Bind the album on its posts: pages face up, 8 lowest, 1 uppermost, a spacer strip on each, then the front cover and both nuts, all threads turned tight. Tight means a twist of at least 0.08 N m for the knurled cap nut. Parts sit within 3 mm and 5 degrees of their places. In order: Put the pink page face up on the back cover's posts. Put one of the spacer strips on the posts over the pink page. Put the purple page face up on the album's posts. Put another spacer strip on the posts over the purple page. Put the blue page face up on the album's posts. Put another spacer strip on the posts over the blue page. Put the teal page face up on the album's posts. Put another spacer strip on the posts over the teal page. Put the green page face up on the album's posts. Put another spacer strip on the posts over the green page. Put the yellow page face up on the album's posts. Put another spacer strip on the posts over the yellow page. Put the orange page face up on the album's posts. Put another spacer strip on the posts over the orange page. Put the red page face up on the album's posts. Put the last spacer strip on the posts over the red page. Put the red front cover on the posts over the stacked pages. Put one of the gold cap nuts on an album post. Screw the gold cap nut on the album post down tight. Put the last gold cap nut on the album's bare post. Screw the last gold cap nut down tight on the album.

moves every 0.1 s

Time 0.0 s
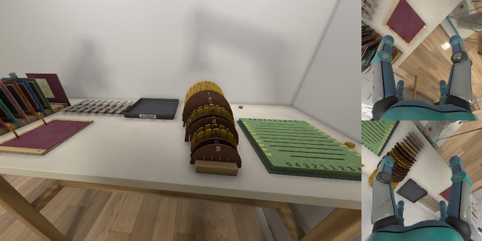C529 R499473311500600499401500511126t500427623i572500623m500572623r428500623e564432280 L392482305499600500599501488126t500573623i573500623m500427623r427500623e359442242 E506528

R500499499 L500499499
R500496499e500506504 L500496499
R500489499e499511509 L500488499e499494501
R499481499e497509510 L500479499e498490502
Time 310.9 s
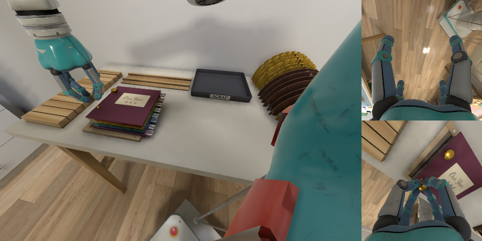C546 R443544314500600499597500476013t500489623i514500623m500515623r487500623e513490333 L371476195500600500571501570126t500573623i573500623m500427623r427500623e397440129 E455546

R500504498i489502494m499487493r513502493
R500504499i489502494m499487493r513502493 L501498500
R501504499i489502495m499487494r513502493
R501504499i489502495m499487494r513502493
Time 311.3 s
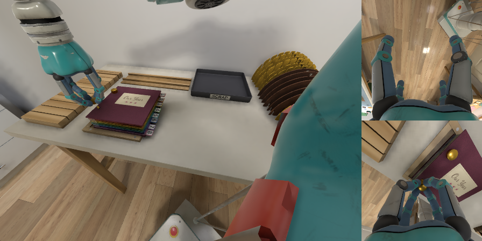C546 R443546313500600499597499476013t500488623i513500623m500515623r487500624e513491332 L371475195500600500571501570126t500573623i573500623m500427623r427500623e397440129 E455546

R501503499i489502495m499487494r513502493
R501503500i489502495m499487493r513502493
R500503500i489502495m499487493r513502493
R500503499i489502494m499487493r513502493
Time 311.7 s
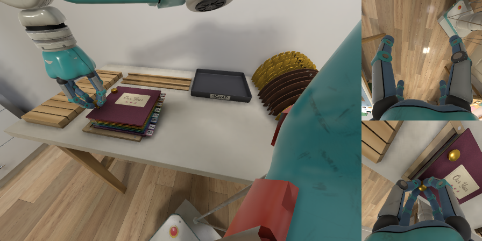C546 R443548313500600499597499476013t500488623i514500623m500515623r487500623e513492332 L371475195500600500571501570126t500573623i573500623m500427623r427500623e397440129 E455546

R501503499i489502494m499487493r513502493
R501502499i489502494m499487493r513502493
R501498500i489502495m499487494r513502493
Ri489502495m499487494r512502494
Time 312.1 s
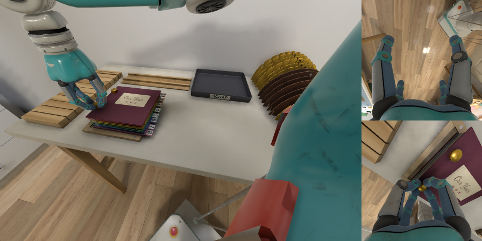C546 R443549313500600499597499476013t500488623i513500623m500514623r487500623e513493332 L371475195500600500571501570126t500573623i573500623m500427623r427500623e397440129 E455546

Ri489502495m499487494r512502494
R500499499i489502495m499487494r512502494
Ri489502495m499487494r512502494
Ri489502495m499487494r512502494
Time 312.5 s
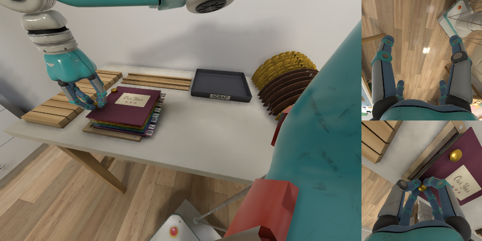C546 R443549313500600499597499476013t500488623i514500623m500515623r488500623e513493332 L371475195500600500571501570126t500573623i573500623m500427623r427500623e397440129 E455546

Ri489502494m499487493r512502493
R500499500i489502494m499487493r512502493
R501499501i489502494m499487493r512502493
R500499501i489502495m499487494r512502494
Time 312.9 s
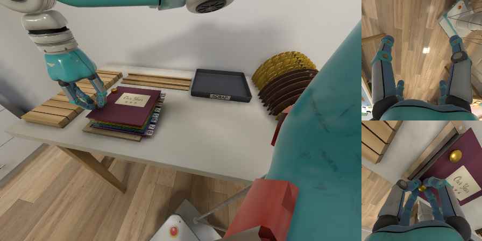C546 R443549313500600499597499476013t500488623i514500623m500514623r488500623e513493332 L371475195500600500571500570126t500573623i573500623m500427623r427500623e397440129 E455546

Ri489502495m499487494r512502494
R499499499i489502495m499487494r512502494
R499499498i489502494r512502494
R500499498i489502494r512502494
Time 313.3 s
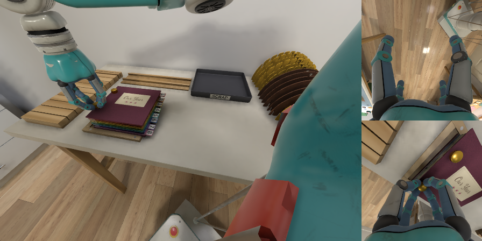C546 R443549313500600499597499476013t500488623i514500623m500515623r488500623e513493332 L371475195500600500571501570126t500573623i573500623m500427623r427500623e397440129 E455546

R501498497i489502494r512502494
Ri489502494r512502494
R502499498i488502494r512502494
R503499498i488502495r512502495
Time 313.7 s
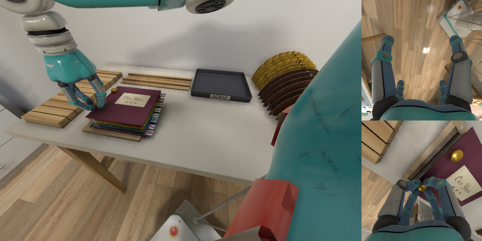C546 R443549313500600499597499476013t500488623i514500623m500514623r488500623e513493332 L371475195500600500571501570126t500573623i573500623m500427623r427500623e397440129 E455546

R503499499i489502495r512502495
Ri489502495r512502494
R502499500i489502495r512502494
R501499501i489502494r512502493
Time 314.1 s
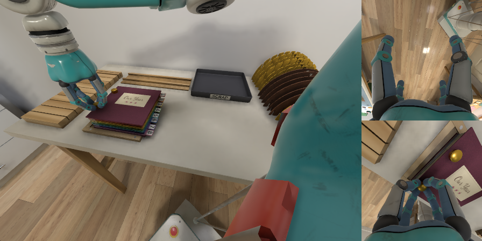C546 R443550313500600499597500476013t500488624i513500623m500514623r487500624e513493332 L371475195500600500571500570126t500573623i573500623m500427623r427500623e397440129 E455546

Ri489502495r512502494
R500499501i489502495r512502494
Ri489502495r512502494
Ri489502495r512502494
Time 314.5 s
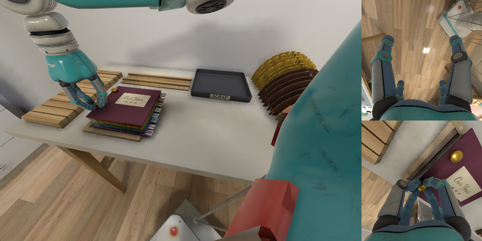C546 R443550314500600499597499476013t500488624i513500623m500514623r487500624e513493332 L371475195500600500571500570126t500573623i573500623m500427623r427500623e397440129 E455546

Ri489502495r512502494
Ri489502495r512502494
R501499499i489502494r512502494
R501499498i489502494r512502494
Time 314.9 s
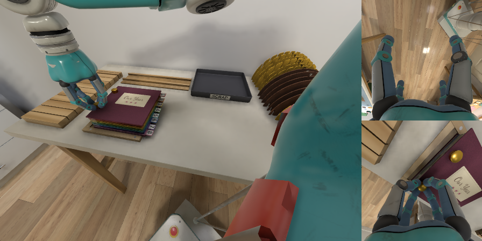C546 R443550313500600499597499476013t500488624i513500623m500514623r487500624e513493332 L371475195500600500571501570126t500573623i573500623m500427623r427500623e397440129 E455546

R501500498i489502494r512502494
Ri489502495r512502494
R501498499i489502495r512502494
Ri491502496m500489495r511502495
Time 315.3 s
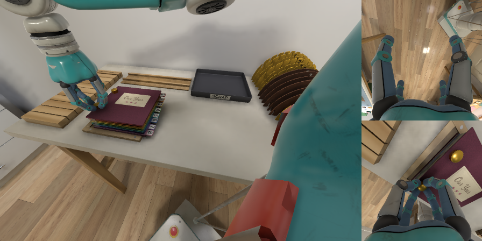C546 R443550313500600499597499476013t500488624i513500623m500514623r487500624e513493332 L371475195500600500571501570126t500573623i573500623m500427623r427500623e397440129 E455546

Rt500508496i491502495r511502494
Ri491502495r511502494
Ri491502495r511502494
Ri491502495r511502494
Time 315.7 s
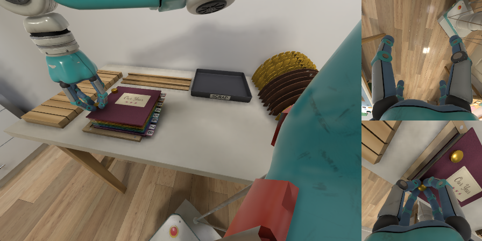C546 R443550313500600499597499476013t500488624i513500623m500514623r487500624e513493332 L371475195500600500571500570126t500573623i573500623m500427623r427500623e397440129 E455546

R501498499500502500500i490502495m500488494r512502494
R501499499500520500500i490502496r512502494
R501500499500543501500i490502496r512502494
R501499500500556501500t500507497i492502497m500490495r510502495
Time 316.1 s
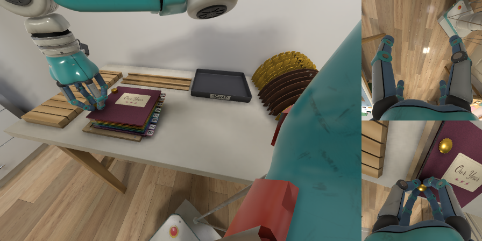C546 R443550313499600499578500438013t500488623i513500623m500514623r487500624e514495331 L371475195500600500571500570126t500573623i573500623m500427623r427500623e397440129 E455546

R501499500499559500500t500505498i493502497m500491496r508502496
R501499499499559500500i493501497r508502496
R501499499500560500500i493501497r508501496
R501499499500560500500t500506497i493501497r508501496
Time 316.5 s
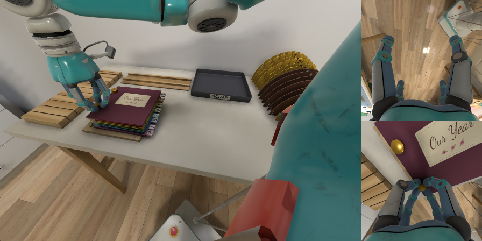C546 R443550313499600499500499400013t500488624i514500623m500514623r487500624e515500329 L371475195500600500571501570126t500573623i573500623m500427623r427500623e397440129 E455546

R501499499499559500500i492501496m500491495r509501495
R501499499499559500500t500507496i491502496m500490495r510502495
R500499499500560500500t500508496i490502495m500489494r511502494
R500499499500560500500i491502496r511502495
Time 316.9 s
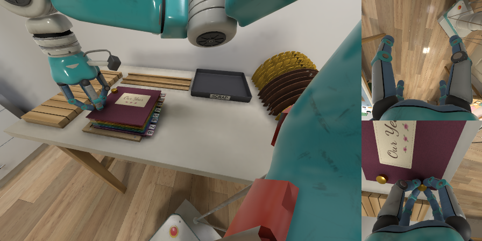C546 R444550313499600499422499437013t500488623i513500623m500514623r487500623e515506326 L371475195500600500571501570126t500573623i573500623m500427623r427500623e397440129 E455546

R500499498500559501500i491502496r511502495
R500499498500559501500i491502496r511502495
R500499499500559500500i491501495r511501494
R500499499500559500500i491501496r511501494
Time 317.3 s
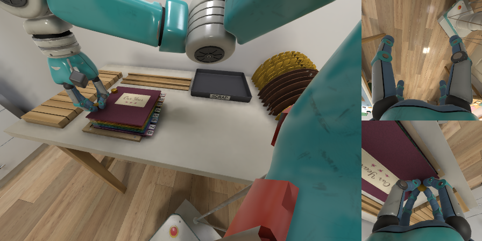C546 R444551313499600500402499521013t500488623i513500623m500514623r487500623e515512320 L371475195500600500571501570126t500573623i573500623m500427623r427500623e397440129 E455546

R500498499500559501500i491501496r511501494
R500498499500560501500i491501496r511501494
R499498499500560500500i491501496r511501495
R499498499500559500500i491501496r511501495
